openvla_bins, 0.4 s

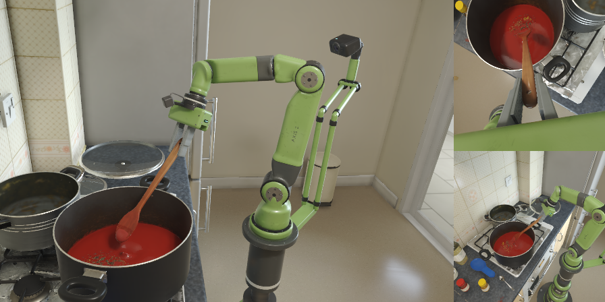R -137 12 1030, -34 94 5, -79 -31 53, 22. Camera 745, 7 -90 -42

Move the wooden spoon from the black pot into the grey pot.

126 73 107 113 130 143 0
